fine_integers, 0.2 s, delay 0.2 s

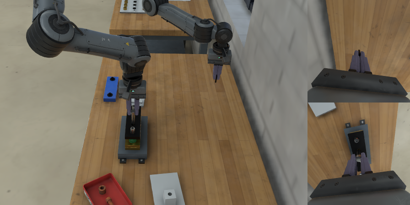R 293 -168 169, 0 0 -100, -73 -68 0, 17. L 360 281 142, 0 0 -100, -80 -60 0, 5. Base. Camera 991 -834 963, -53 59 -62, 73 68 2
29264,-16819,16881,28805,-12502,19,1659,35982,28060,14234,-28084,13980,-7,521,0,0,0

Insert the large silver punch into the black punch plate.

29144,-16783,16218,28843,-12512,151,0,35977,28067,14247,-28083,13979,-3,0,-1,-1,2
